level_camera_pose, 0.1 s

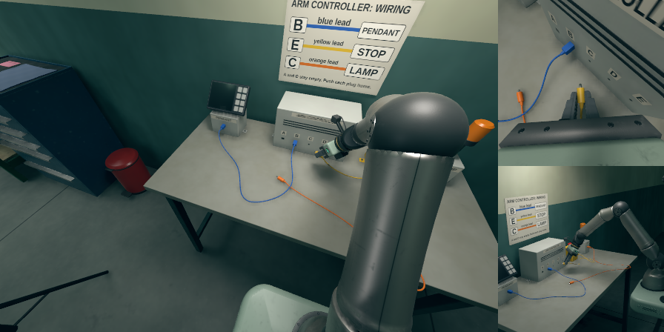R 293 546 568, -28 84 46, 85 0 52, 13. Base. Camera 630, 0 74 68, 100 0 0
R573637392472584546585500552013 B500500500

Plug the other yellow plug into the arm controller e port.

R577635391480585549593500537000
